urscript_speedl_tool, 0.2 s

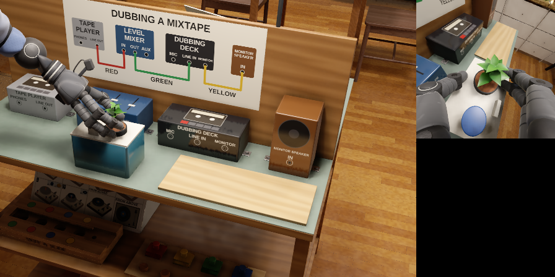R -210 709 1196, 76 64 -8, 2 -15 -99, 70, tips 0 -50 177, 15 42 178, -15 43 178. Base. Camera 841, 2 53 85, 100 -4 0

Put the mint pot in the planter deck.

speedl(in_tool([0.026, 0.002, -0.084, 0.00, 0.00, 0.00]), a=5)
rq_move(138)
set_thumb([0.000, 0.020, -0.001])
set_index([0.000, 0.000, 0.000])
set_middle([0.000, 0.000, 0.000])
set_base([0.000, 0.000, 0.00])
